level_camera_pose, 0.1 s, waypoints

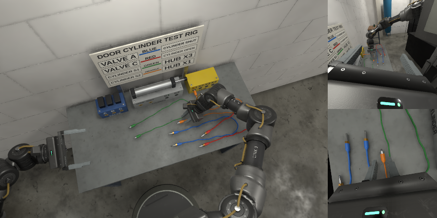R 103 1146 364, -47 86 -18, -36 0 93, 28. L -300 770 138, 98 10 19, 15 30 -94, 110. Base. Camera 2052, -1 94 35, 100 1 0
R526786341453586482464500593028 L425692285598510519515530406110 B500500500

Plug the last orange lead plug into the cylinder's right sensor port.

R521794339454587481463501593028 L425693285
